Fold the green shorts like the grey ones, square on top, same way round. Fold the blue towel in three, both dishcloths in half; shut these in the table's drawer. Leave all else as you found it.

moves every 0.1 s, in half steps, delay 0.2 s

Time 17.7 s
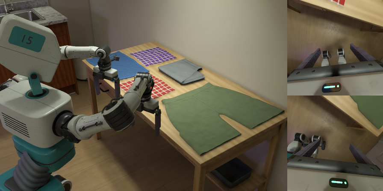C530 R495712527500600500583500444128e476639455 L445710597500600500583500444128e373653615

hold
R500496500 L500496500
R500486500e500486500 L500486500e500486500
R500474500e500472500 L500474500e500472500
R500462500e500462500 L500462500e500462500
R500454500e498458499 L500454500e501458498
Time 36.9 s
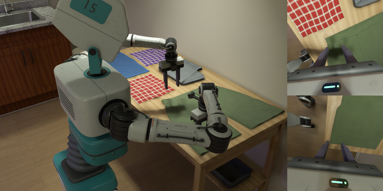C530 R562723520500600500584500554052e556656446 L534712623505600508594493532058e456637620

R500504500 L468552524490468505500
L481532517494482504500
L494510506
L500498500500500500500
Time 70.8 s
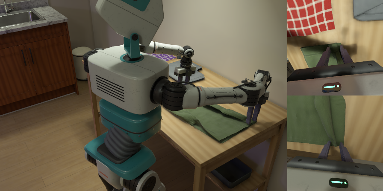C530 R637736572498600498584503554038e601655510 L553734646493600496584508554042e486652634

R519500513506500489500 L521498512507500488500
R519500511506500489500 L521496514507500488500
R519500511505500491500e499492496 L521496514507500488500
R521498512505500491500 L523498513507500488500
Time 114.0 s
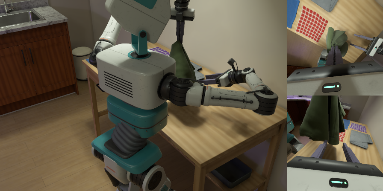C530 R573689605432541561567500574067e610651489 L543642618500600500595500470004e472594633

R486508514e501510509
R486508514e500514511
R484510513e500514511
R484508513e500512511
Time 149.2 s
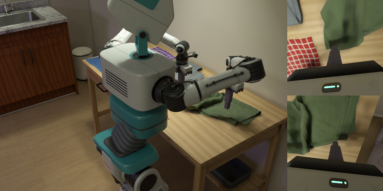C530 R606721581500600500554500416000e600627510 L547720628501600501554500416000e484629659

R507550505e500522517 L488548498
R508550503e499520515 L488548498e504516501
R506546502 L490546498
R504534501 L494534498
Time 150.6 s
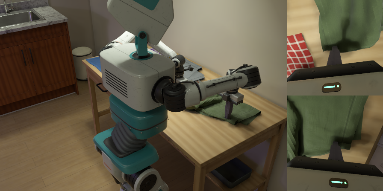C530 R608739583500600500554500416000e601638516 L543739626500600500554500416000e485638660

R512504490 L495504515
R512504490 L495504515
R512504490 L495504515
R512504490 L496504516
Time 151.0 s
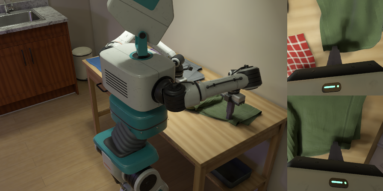C530 R610739582500600501554501416000e601639514 L542739628500600500554500416000e483638661

R511504487 L494504517
R513504488 L494504517
R512504490 L495504515
R512504490 L495504515
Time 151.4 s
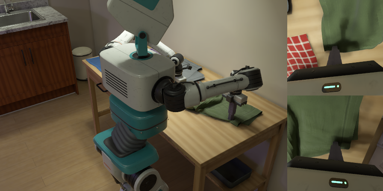C530 R612739580500600501554501416000e602639513 L542739631500600500554499416000e481638662

R513504488 L495504515
R513504488 L495504515
R512504490 L495504515
hold
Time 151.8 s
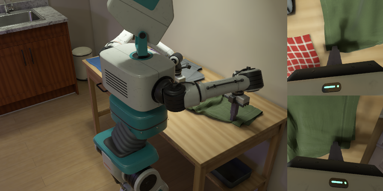C530 R615739578500600501554501416000e602639511 L541739634500600500554499416000e479639663

hold
hold
R501482496498500499510e498482499 L497482503502500501510
R501460496498500499508 L497460503502500501508
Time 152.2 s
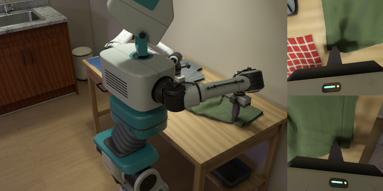C530 R616739577500600501554501416000e602639510 L540739635500600499554499416000e478639663

R500446500 L500448500
R497450501500500500514 L506450500500500500513
R485464507 L535460509504500495500e513480492
R472476513500500500512 L565472515506500489513e531482486
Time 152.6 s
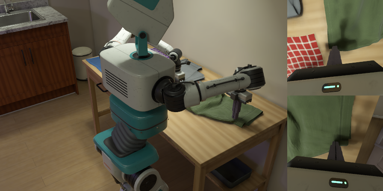C530 R616732577500600500554500416010e602635509 L540732636500600500554500416000e476635663

R465482515501500498500 L581476517507500486500
R465484515501500498519 L582478515509500486507
R462484516501500498500 L582476515509500486500
R464484517501500498508e493482512 L581476517510500484506
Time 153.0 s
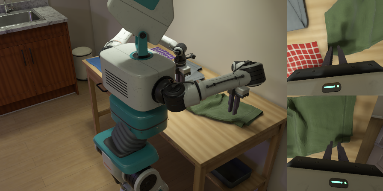C530 R610725579501600501554500416029e601630509 L554724639508600505554500416026e484631660

R465484515e492478510 L580476519510500484500
R465484515502500501508 L581476517510500484506
R464482517503500499500 L581476517508500484500
R462486518501500498508 L580480514507500486504
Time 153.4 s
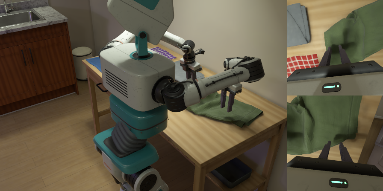C530 R603722582502600501554500416037e600627511 L570719642517598511554500416032e490631657

R456496529501498498500 L575494504509500486500
R448510537501496498508 L572510490509500488504
R446516542501494498500 L568518482506500489500
R446516544503494499508e482502551 L568518482506500489504
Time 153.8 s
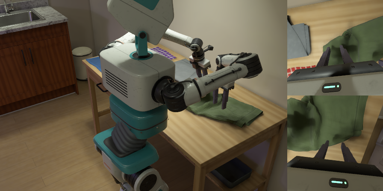C530 R593720588504600502555500417061e597625518 L589716644528594518554500416046e501633649

R446516544502494501500e479502552 L567520484506500489500
R446516544503494499508 L568518482507500488504
R446516544503494499500 L568518482507500488500
R449514541501496498500 L563518485506500489500
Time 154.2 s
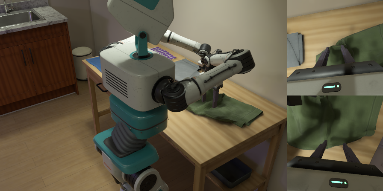C530 R581723597505600503559500419077e593626529 L604720641534591522554500416054e511639641

R470508525 L539510491
R488502509502498501500
hold
hold
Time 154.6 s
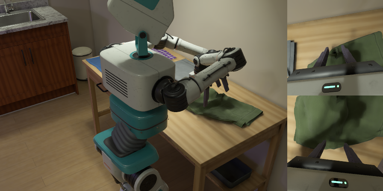C530 R572726604506600503561499420077e589628536 L614723638539589525554500416054e517643634

R501510503497494501500 L496512494
R501518503497488503503 L492524487500500500503
R501522503497486503500 L490528481
R503520503499488504500 L491526484
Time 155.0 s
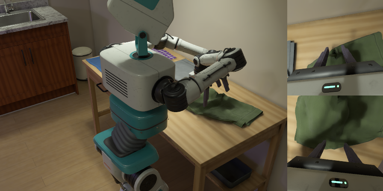C530 R572726604505600504563500422077e590629536 L614724638539588525554500416054e517643635

R502520505497492501500 L495524485
R501520504 L502522494
R499520502 L507520498
R498520499e493508512 L506520500504496499500
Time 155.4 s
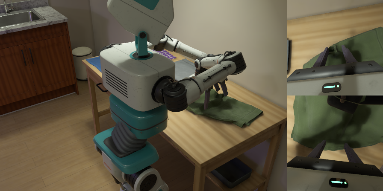C530 R573731604503600504569501427080e590632536 L612730635539589523553499415057e516645635

R497522501e494510511 L506520500
R497520501e493510512 L506520502
R497514501e494508511 L504516499
R497510501e495504507 L503510499
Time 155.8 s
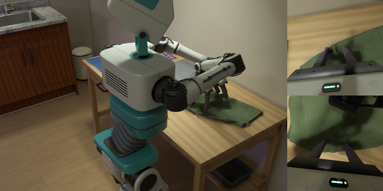C530 R573736604502600503569501427080e590635537 L613734635540588523552498415057e517648634

R497508501e495502507 L503508499
R497508501499498497497e495502507 L503508499
R497508501e495502507 L503508499503496503497
R497506501e495502509 L501506498501496503509
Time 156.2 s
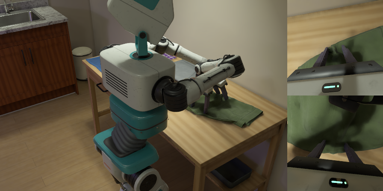C530 R573738604502600503569501427080e590637538 L614737636541588524552499415057e518650633

R497506501499500497509e494502511 L501506498
R497506501e495502509
R497506501498498499500e495502507
Re495502507 L503502499504496501500
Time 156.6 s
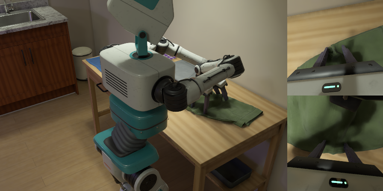C530 R573739604502600503569501427077e590637538 L614737636541588523552498415057e518651633

hold
L501502498
hold
hold
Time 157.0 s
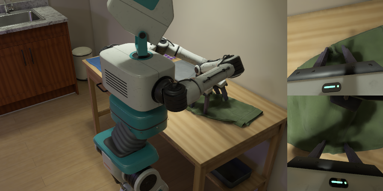C530 R573739605502600503569501427079e590637538 L614737636540588523552499415056e518651633

R497506501498498499490 L501504498502496501493
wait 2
L501502498504496501504
R498506499498500499500 L501502498504496501506
hold
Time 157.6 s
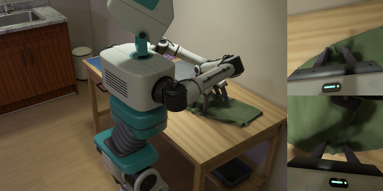C530 R573739605502600503569501428069e590637538 L614738636541588523552499415053e518651633

R498506499498500499490 L503502499502494501492
hold
hold
L501502498
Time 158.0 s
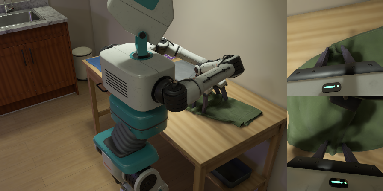C530 R573739605502600504569501427059e590637538 L614737636540588524552499415050e518651633

R497506501496498499490 L501502498504496501494
hold
hold
hold
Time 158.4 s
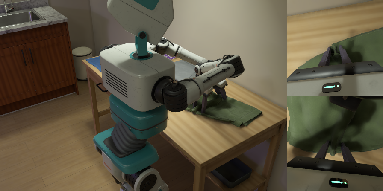C530 R573739605502600503569501427050e590637538 L614737636540588524553499415035e518651633

R497506501498498499490 L501502496502496501492
hold
R498506499
hold
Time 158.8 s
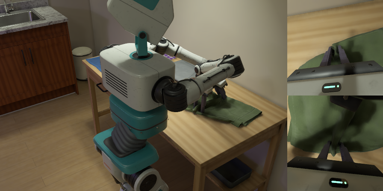C530 R573739605502600504569501428040e590637538 L614737636541588523552498415028e518651633

R498506499498500499490 L501502496504496501493
hold
R498506499496500499497
hold
R498506499496498499491 L501502498502496501493
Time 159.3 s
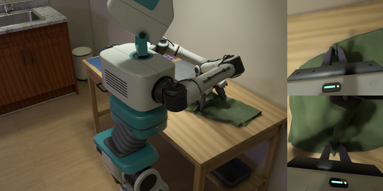C530 R573739605502600504569501427028e590637538 L614737636540588524552499415021e518651633

hold
hold
hold
R498506499498500499490 L501502496503496503492
hold
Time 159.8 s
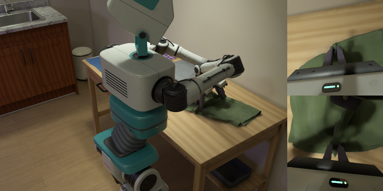C530 R573739605502600504569501427019e590637538 L614737636541588524552498415015e518651633

R498506499496498499500
L501502498
R498506499496498499494
hold
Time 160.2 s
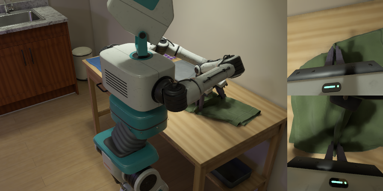C530 R573739605502600504569502427012e590637538 L614737636541588524552499415007e518651633

R499506497496500499494
R499506497496500499494
hold
hold
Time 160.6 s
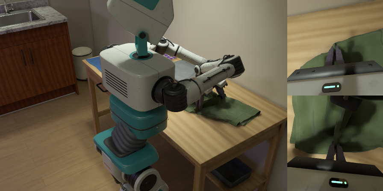C530 R573739605502600505569502427007e590637538 L614737636541588524552499415007e518651633

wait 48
R497494497 L501490498
R495482496 L499478497501494503500
R494474498 L497472497501494504500
R494472498496500499500 L497468497
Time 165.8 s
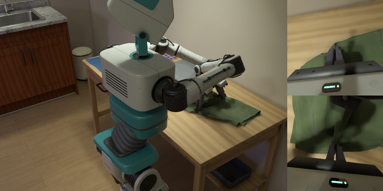C530 R573738605502600505568502427007e590637538 L614736636540588524552499415007e518650633

R494470498 L498468495501494504500
R492472497496500499500 L497468497501494504500
R492472497e492478505 L499468497501494504500
R494470498494500498500 L497470497500494506500
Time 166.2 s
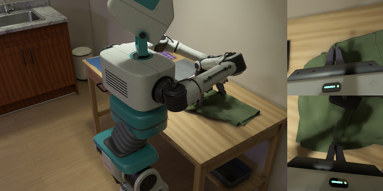C530 R572731604502600505568502427007e591633536 L613730635540589523553498415006e517646634

R494470498496500499500 L497468497
R494470498496500499500 L499468497
R495472496 L497470497502494507500
R494472498496500499500 L497468497
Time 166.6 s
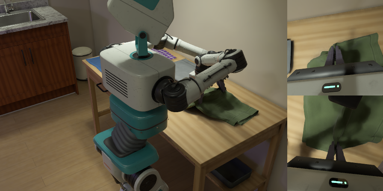C530 R572725604502600504567502426007e591629535 L613724635539589522553498415006e516643635

R492470499 L499466497501494504500
R492470497497502497500 L497468497
R494472498 L497468497500494506500
R496470499 L497468497
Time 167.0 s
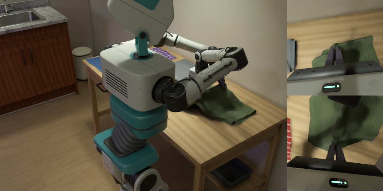C530 R571719604501600504566502425007e591626533 L612718635537590522554498416006e516640636

R494470498496500499500e490478503 L498470495502494505500e509478482
R494472498 L497472497502494505500
R496482499 L499480497
R496494499
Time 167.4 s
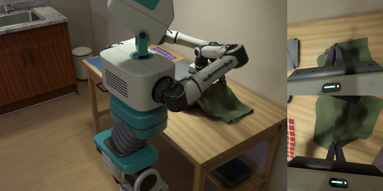C530 R571713603502600504565502424007e590623532 L611712634535591522555499416006e515636635

hold
hold
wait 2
R496480499 L499478497501494504500
R494462498496500499500 L497462497501492504500
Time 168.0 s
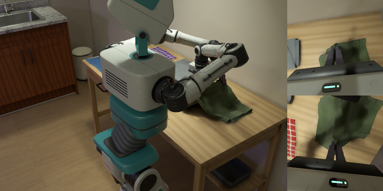C530 R570711603501600504565502424007e590621532 L611711634535591522555499416006e515635635

R495454496 L495452496501490504500
R495456496496500499500 L495454496500490506500
R495458496494500498500 L496454499500492506500
R494456498494500498500e486474503 L495454496500492506500
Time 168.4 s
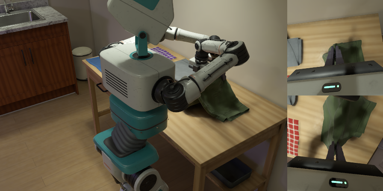C530 R570704603501600504564502423007e590619530 L610703634533592521557498418006e515632635

R494456498496500499500e486474503 L492454497502492507500
R495456496496502499500 L493454495502492507500
R495456496 L495454496500490506500
R497456497 L495454496500490506500
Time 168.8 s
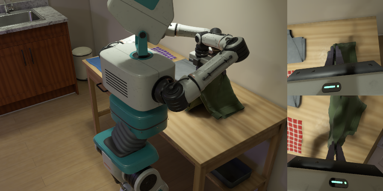C530 R569695602501600503563502422007e588614529 L609694634530593520559498419006e515628634

R495460496496496499500 L493456495500490506500
R494462494494494498500 L489458494500490506500
R495462492494494498500 L489458496502490507500
R495462492496494499500 L488458498502490507500
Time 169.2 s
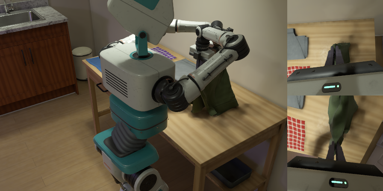C530 R569685601500600503563502422007e588611527 L608686633528594519562498421006e515624632

R496462492496492499500e485478499 L489458496500488506500
R496464492497492497500e485478501 L489460496500488506500
R495464492495494496500 L489460496500490506500
R495464492494492498500 L488460498500490506500
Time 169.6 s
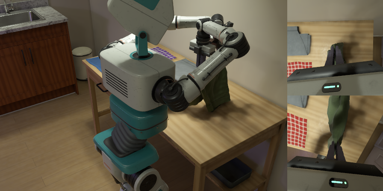C530 R569677600500600503566502425007e586607525 L606678633525595519565498424006e515621630

R494462494496492499500 L488458498500490506500
R496464492499494497500 L487462500500490506500
R500474489499490497500 L485474501499488504500
R502488488498486499500 L481488499499486502500
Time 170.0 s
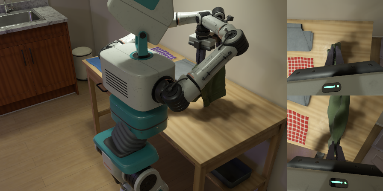C530 R568669598501600502570501429007e584604524 L603668633520596519570500429006e516617625

R505494487498484499500 L480494503499484502500
R503496486500484500500 L478496503499484502500
R503494486500484500500 L478494501497484501500
R503496486500484500500 L480494501497484501500
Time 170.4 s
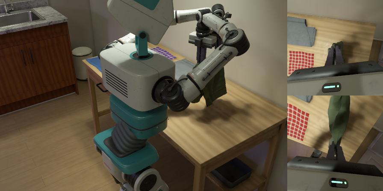C530 R568667596502600501577500436007e585604522 L600667633517596520577500436006e515616626

R502496488500484500500 L480496503497484501500
R503496486499484502500e503498486 L478496503499484502500
R503494486499484502500 L478494501499484502500
R502494488500484500500 L478494501497484501500
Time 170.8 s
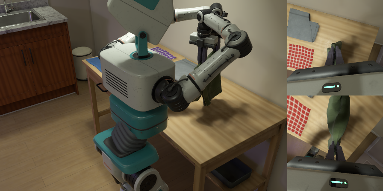C530 R569666593501600502584500446007e587604519 L595666634514597521584500446006e513614628

R502494488500484500500 L478496501497484501500
R502496488500484500500 L480496503499484502500
R503496486500484500500 L480494501499484502500
R503496486500484500500 L481494499498484499500
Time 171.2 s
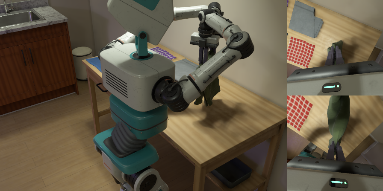C530 R569665590500600502590500456006e588604517 L591665634510597521590500456006e510612630

R503496492500490500500 L487498500
hold
L499498502
hold
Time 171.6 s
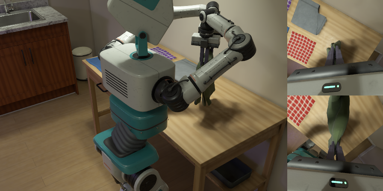C530 R570664588500600502593500464006e589605514 L587664634509597521593499464006e508611632

hold
R500498494500492500500 L492498499499492502500
R502496490500486500500 L483496500499486502500
R504496489500484500500 L477496498500484500500
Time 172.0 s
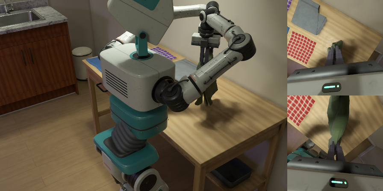C530 R570664588500600502594500465006e589605515 L587664634508597521594500465006e508611632

R505498491500482500500 L476498496498482499500e484486509
R506498494500482500500 L476500496497482501500
R506500494500482500500 L477500494497482501500
R506500494500482500500 L477500494497482501500
